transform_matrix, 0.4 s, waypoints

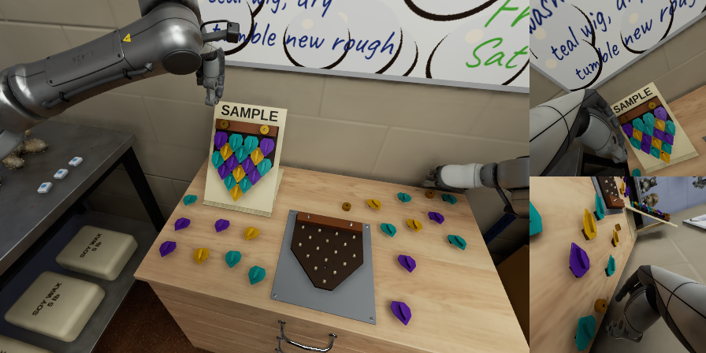R 757 -477 43, 58 -8 -81, 14 99 0, 25, tips 14 22 134, 17 79 136, 7 47 80, -11 44 71. L 654 161 362, 0 0 -100, -100 0 0, 5, tips 17 -35 122, 19 -66 124, 7 -47 80, -11 -44 71. Base. Camera 139 6 634, 72 7 -69, 9 -100 0
right matrix: -0.802 0.141 0.581 0.757 0.115 0.990 -0.082 -0.477 -0.587 0.001 -0.810 0.043; gripper: 0.025; thumb: 0.014 0.022 0.134; index: 0.017 0.079 0.136; middle: 0.007 0.047 0.080; ring: -0.011 0.044 0.071
left matrix: 0.000 -1.000 -0.003 0.654 -1.000 0.000 0.001 0.161 -0.001 0.003 -1.000 0.362; gripper: 0.005; thumb: 0.017 -0.035 0.122; index: 0.019 -0.066 0.124; middle: 0.007 -0.047 0.080; ring: -0.011 -0.044 0.071
base: 0.000 0.000 0.000

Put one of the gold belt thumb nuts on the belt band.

right matrix: -0.802 0.141 0.581 0.750 0.115 0.990 -0.082 -0.476 -0.586 0.001 -0.810 0.027; gripper: 0.016; thumb: 0.014 0.025 0.134; index: 0.016 0.077 0.136; middle: 0.007 0.047 0.081; ring: -0.012 0.044 0.071
left matrix: 0.000 -1.000 -0.002 0.654 -1.000 0.000 0.000 0.161 0.000 0.002 -1.000 0.362; middle: 0.007 -0.047 0.081
